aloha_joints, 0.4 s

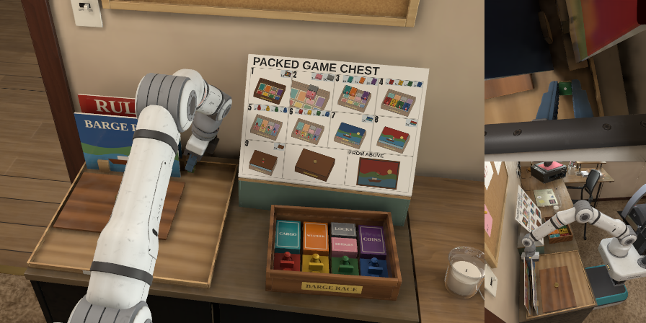R joints 4 53 76 25 52 -102, 721 29 44, 4 33 -94, 99 -13 0, 17. Torso joints 438. Base. Camera -395 -282 1007, 76 12 -64, 15 -99 0
[0.068, 0.925, 1.329, 0.432, 0.914, -1.779, 0.15, 0.438, 0.000, 0.000, 0.000]

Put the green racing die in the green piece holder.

[0.041, 0.962, 1.210, 0.234, 0.999, -1.577, 0.00, 0.439, 0.000, 0.000, 0.000]
